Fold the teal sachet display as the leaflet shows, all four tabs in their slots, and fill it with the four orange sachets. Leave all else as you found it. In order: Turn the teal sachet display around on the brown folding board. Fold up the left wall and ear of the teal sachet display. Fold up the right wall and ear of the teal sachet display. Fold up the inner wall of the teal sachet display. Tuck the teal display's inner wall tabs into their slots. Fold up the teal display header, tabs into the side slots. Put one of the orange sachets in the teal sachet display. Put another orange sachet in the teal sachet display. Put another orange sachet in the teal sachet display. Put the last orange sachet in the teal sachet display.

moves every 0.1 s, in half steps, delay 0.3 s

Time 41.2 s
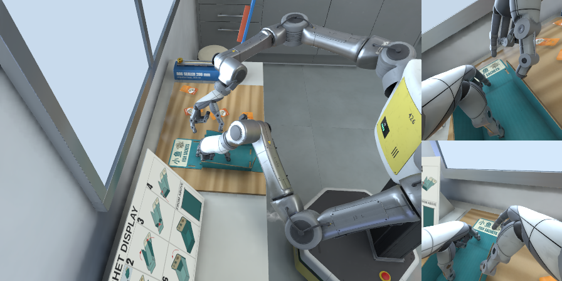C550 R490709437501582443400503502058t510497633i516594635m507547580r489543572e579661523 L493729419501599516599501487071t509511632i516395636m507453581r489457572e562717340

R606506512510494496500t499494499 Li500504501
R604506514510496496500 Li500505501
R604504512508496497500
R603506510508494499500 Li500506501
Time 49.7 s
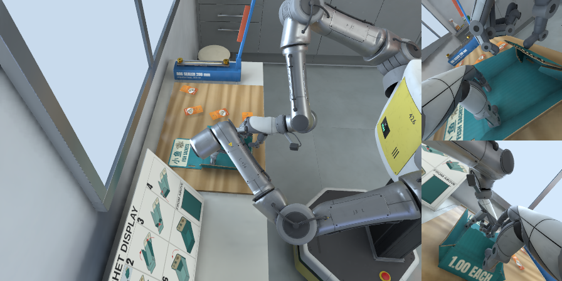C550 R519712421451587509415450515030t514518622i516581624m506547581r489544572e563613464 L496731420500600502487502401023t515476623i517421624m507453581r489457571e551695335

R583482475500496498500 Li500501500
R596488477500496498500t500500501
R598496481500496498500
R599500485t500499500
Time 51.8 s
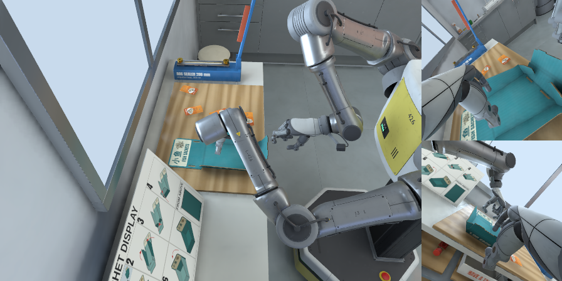C550 R554710414453588506413453511027t515521622i516581624m506547581r489544572e566609442 L501713420500600503487503401023t515476622i517422623m507453581r489457571e549689330

Lt496525500i504495503
Lt498515500i504487503
Lt499507501i503487502
Lt499505501i502486501
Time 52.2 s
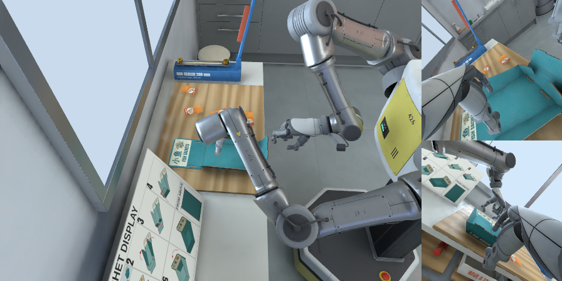C550 R554710414453588506413453511027t515521622i516581624m506547581r489544572e566609442 L501713420500600503487503401038t512494625i520425626m507453581r489457571e549689330

Lt499504501i501486500
Lt499504501i500486499
Lt499504501i500486498
Lt499504501i501486498
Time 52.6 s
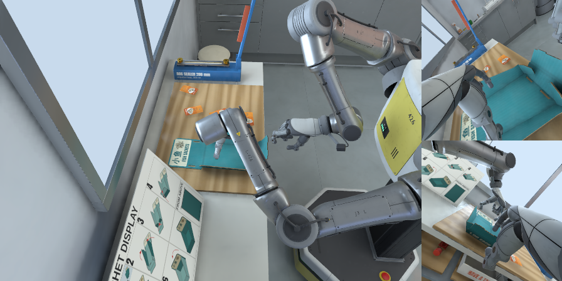C550 R554710414453588506413453511027t515521622i516581624m506547581r489544572e566609442 L501713420500600503487503401060t510508625i524411629m507453581r489457571e549689330

Lt499504501i501486497
Lt499504501i501486496
Lt499504500i501486495
Lt499505499i501487494
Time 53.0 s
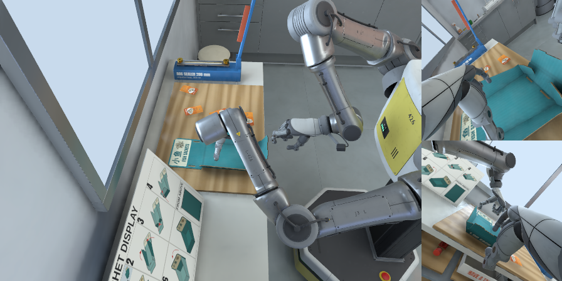C550 R554710414453588506413453511027t515521622i516581624m506547581r489544572e566609442 L501713420500600503487503401075t509514626i525393628m507453581r489457571e549689330

L502498502t499505499i501487493
Li501487492
L502496502t499504500i501490494
Lt500504499i501493496
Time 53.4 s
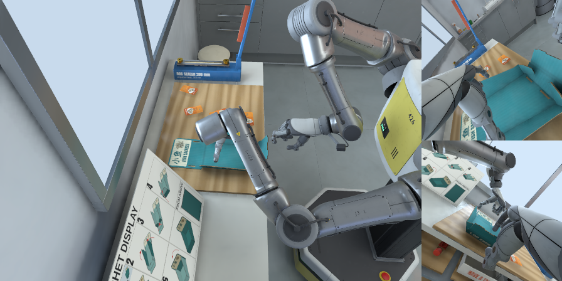C550 R554710414453588506413453511027t515521622i516581624m506547581r489544572e566609442 L501713420500600503487503401092t508520627i526372622m507453581r489457571e549689330

L502498502t500506497i501495497
Lt499507496i500496498
R506506501e500502488 L508500501497500494500i500496497
R510520500e504506463 L518502497491498485500i501496497
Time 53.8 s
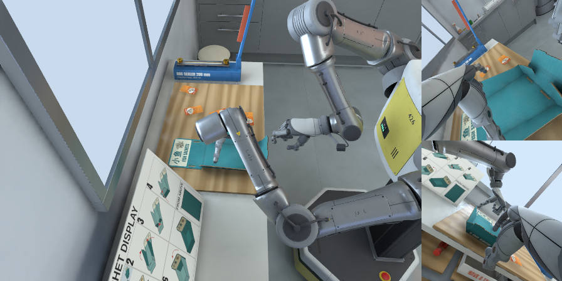C550 R554710414453588506413453511027t515521622i516581624m506547581r489544572e566609442 L501712420500600503487503401104t507525627i528358614m507453581r489457571e549689331

R512530500e502518453 L523504494486494480500i501496497
R512534500 L525506494486494478500
R514532500 L526506496486494478500i500497498
R514534500 L528506495486496476500
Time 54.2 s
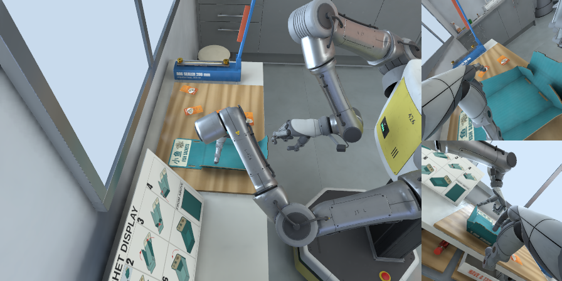C550 R555712414453588506413453511027t515521622i516581624m506547581r489544572e567610439 L503713419505600500488501401104t506529625i528352610m507453581r489457571e548688331

R514534498 L526506496486494476500i500497498
R514534498 L525506494486494476500i500497498
R510526500 L522504496489496482500i500498498
R506512501
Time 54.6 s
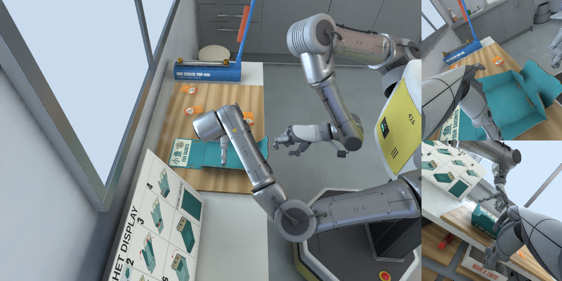C550 R557719414453588506413453511027t515521622i516581624m506547581r489544572e565617432 L509715418521597491491493401104t506529625i529348607m507453581r489457571e548686334

L506498501498500498500i501498497
Li501496495
hold
Li500496495
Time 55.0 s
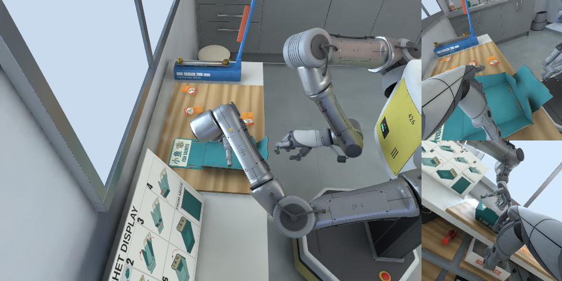C550 R559725413453588506413453511027t515521622i516581624m506547581r489544572e563624429 L513716417533593485493487401104t506529625i529347607m507453581r489457571e547686336

hold
R500500502 Li500499498
hold
Li500502502
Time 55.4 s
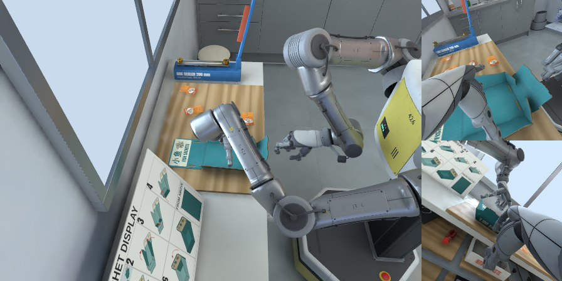C550 R559725413453588506413453511027t515521622i516581624m506547581r489544572e563624429 L513716416533593485493486401104t506529625i529344603m507453581r489457571e547686336

Li500502503
hold
L502500500500500498500
L508510499499500494500
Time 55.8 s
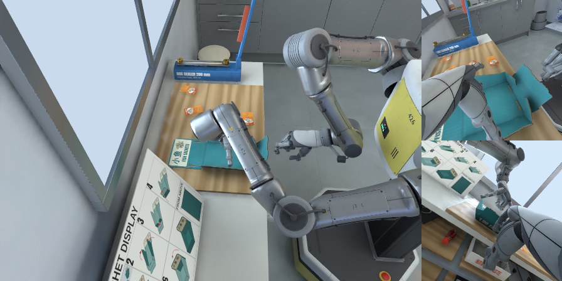C550 R559725413453588506413453511027t515521622i516581624m506547581r489544572e563624429 L513715416533593485493486401104t506529625i529343602m507453581r489457571e547686336

L512522498500500490500i500500499
L512532498
L508532499i499500500
L504520499
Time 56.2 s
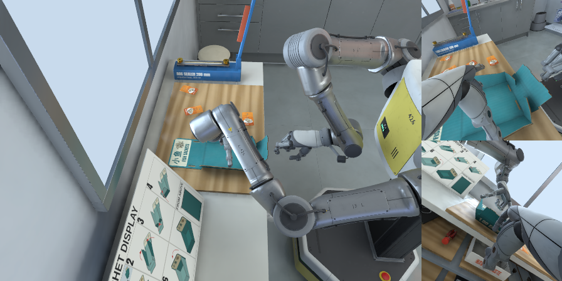C550 R559725413453588506413453511027t515521622i516581624m506547581r489544572e563624429 L513716416535592485493486401104t506529625i529345605m507453581r489457571e547686336

L502506502i500500501
L502498502500500500500t500504497
hold
Lt502478510i495511512
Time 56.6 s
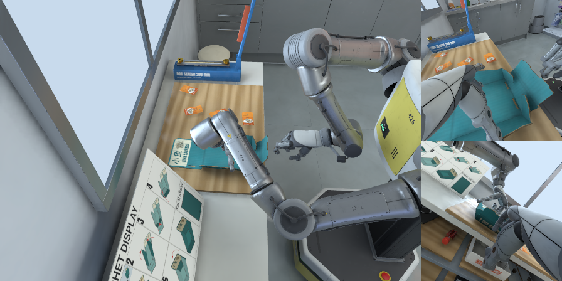C550 R559725413453588506413453511027t515521622i516581624m506547581r489544572e563624429 L515722416538591485492487401104t506530624i528345604m507453581r489457571e548690336

L501494506504500499500t503477511i488541529
L502490510508502499500t502480509i491539526
L500494512510502498500t502482506i493538520
L500496512510502498500t502487504i496529510
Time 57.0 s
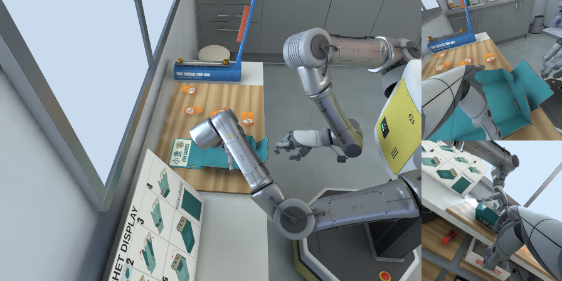C550 R559725413453588506413453511027t515521622i516581624m506547581r489544572e563624429 L515722416538591485492487401104t506532622i529345605m507453581r489457571e548690336

L500494510512502500500i495525507
L502490512510502500500t501488504i495523506
L504492510506502499500t502484505
Lt503480506i499519504
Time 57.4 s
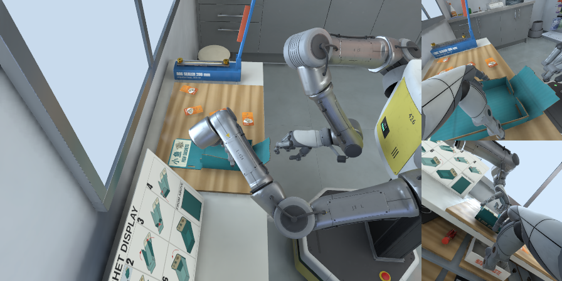C550 R559725414453588506413453512027t515521622i516581624m506547581r489544572e563624429 L514720419539592491491494401081t508514631i519382632m507453581r489457571e549690337

L502498502t503477507i500518504
Lt503474508
R498496500t500501500i500498500 Lt504473507
R474484504t501505500i501495500 Lt504472507i501518504
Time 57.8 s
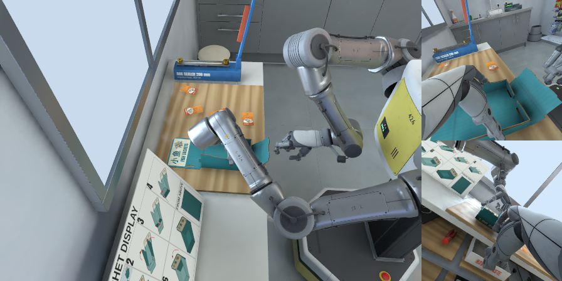C550 R559725413453588506413453511027t515521622i516581624m506547581r489544572e563624429 L514719420539592495490498401084t507521629i515388634m507453581r489457571e549691337

R445470510500502500500t502508500i501495500 Lt504470508
R431462512t501504500i501495500 Lt504470507
R431464512t501504500i501495500 Lt504469507
R427472513i500498499m500500499 Li501521505
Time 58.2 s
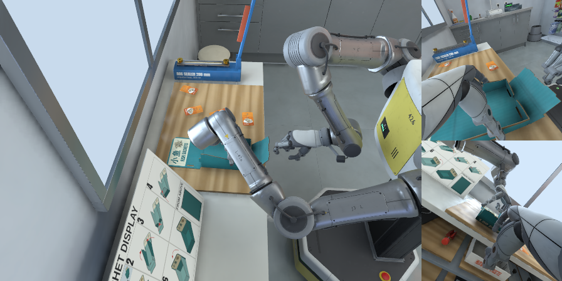C550 R557724413453588506413453511025t515522622i517579624m506547581r489544572e564622431 L514719420539592494490498401082t508517630i515386634m507453581r489457571e549690337

R421482514t501509498i501492497m500500497r500500498 Lt505469507i501521505
R429496512t501515496i502487495m500500496r500500497 Lt505468507i501521505
R445510510t501514496i502488496m500500496r500500497 L502500502502500500500i501520505
R465518506499500496500t499495502i498507504m500500502r500500502 Lt505467507
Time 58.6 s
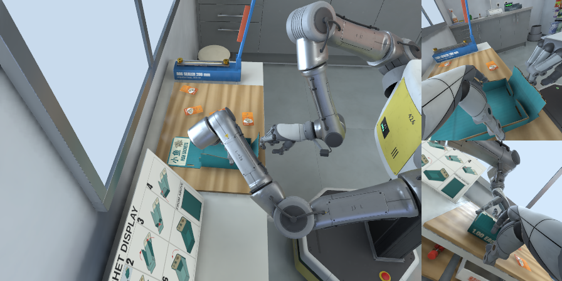C550 R542717415454588507413453512015t516528622i518572623m506547580r489544572e566611442 L514719420539592494490498401081t508516631i516385633m507453581r489457571e549690337

R478518504498500490500i497514506m500500502 Lt505467507
R490512504i497515506m500500502 Lt505466507i500520505
Ri497515506m500500502 Lt505465507i500520505
Ri497515506 L504500501t505465506i500519505
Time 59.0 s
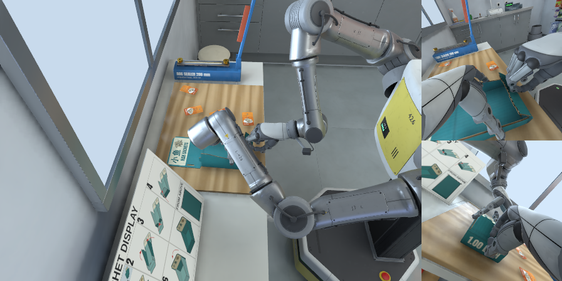C550 R530718417454589507412454512000t518540619i520561620m507547577r489544569e565610448 L514719420539592494490498401081t508515631i516384633m507453581r489457571e549690337

R498504500500500498500i497515505
Ri498514505
Ri498509503
Ri499504502
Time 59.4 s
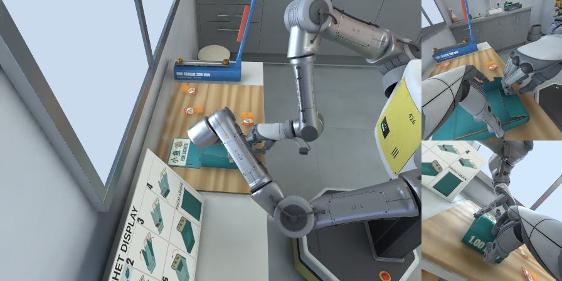C550 R529720417457590506411457512010t516531622i518568622m507547580r489544572e565610450 L514719420539592494490497401078t508512632i516383632m507453581r489457571e548690338

Ri500501501
Ri500499500
Ri500498500
Ri501496499
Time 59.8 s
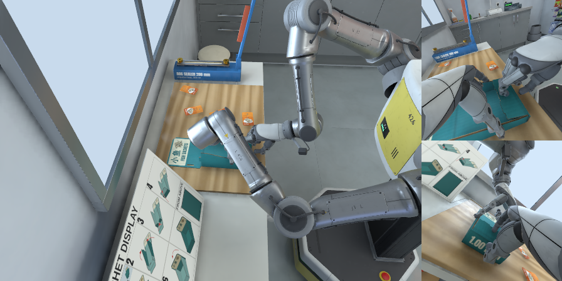C550 R528720417458590506410457512016t516531622i516578626m507547580r489544572e565610450 L514719420539592494490498401078t509511633i517382632m507453581r489457571e548690338

Ri501495499 Lt505467504
Ri501494498
Ri501494498 Lt500501500i500502501
Ri501494499 Lt500501500i500494497
hold
Ri500495500 Li500494497
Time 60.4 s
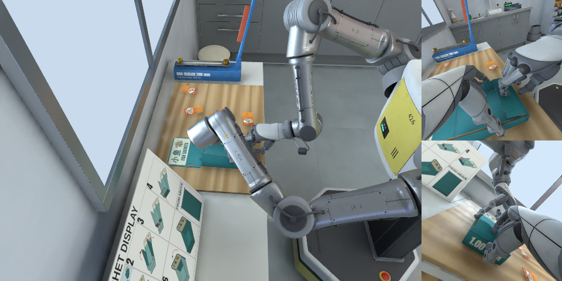C550 R528720417458590506410457512014t516531622i517575624m507547580r489544572e565610451 L514719420539592494489498401077t509510633i517381632m507453581r489457571e548690338

Ri500496499 Li500494497
Li500494497
hold
Ri500497500
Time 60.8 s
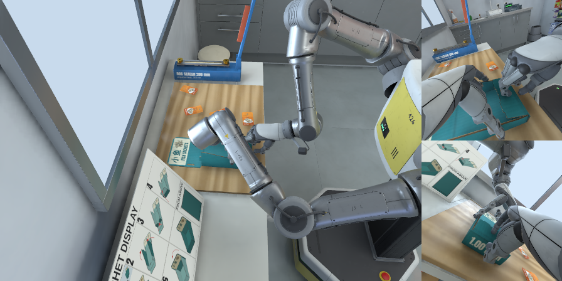C550 R528720417458590506410457512012t516531622i518572624m507547580r489544572e565610451 L514719420539592494490498401082t508513632i517377630m507453581r489457571e549690337

hold
hold
R499506508499498496500i500498500 L501504496
R496512513498498490500 L500510490
R496518513499500480500
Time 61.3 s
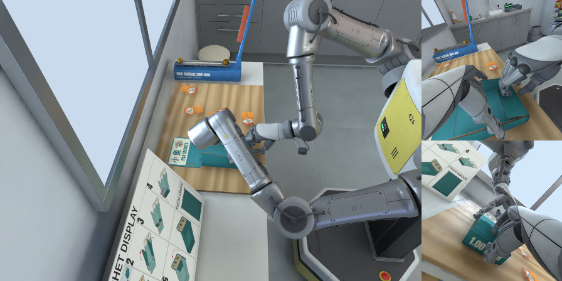C550 R528720417458590506410457512012t516531622i518570623m507547580r489544572e565610451 L514719420539592495490499401085t508513632i517371627m507453581r489457571e549690337

R499522508497500470500 Li499498499
R499526506495500462500i499501502 Li499497498
R501528506495500460500i499502503e504494536 Li499495496
R499524504494500463500i499502503e505496530 Li499495496
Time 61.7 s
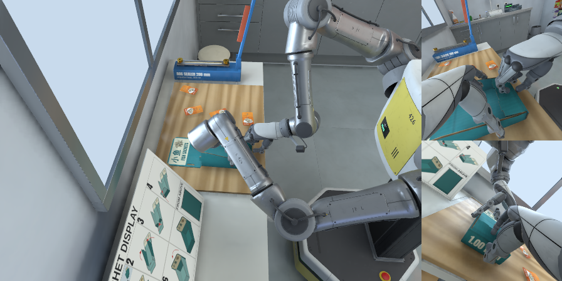C550 R527721419463593505408463512011t516531622i518568622m507547580r489544572e565609454 L514720419539592495490499401084t509511633i517370626m507453581r489457571e549691336

R500514500494500465500e505496530 Li500501500
R498506500494500467500 L504498499i500499499
R498504500495500468500 Li501497498
R498504500497500480500 Li501494496
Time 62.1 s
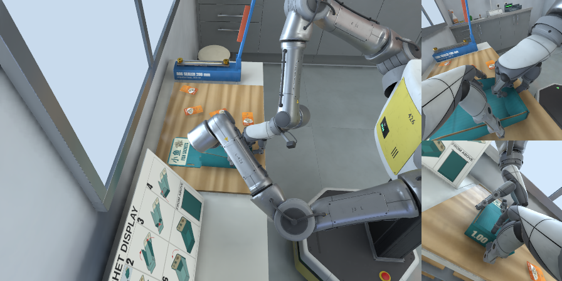C550 R527726420488599503402487513013t516531622i517572624m507547580r489544572e567607461 L514720419539592495490499401085t509511633i517367624m507453581r489457571e549691336

Ri500498499
R504500499498500498500 Li500497498
Ri500497499 Li500501500
Li500502501
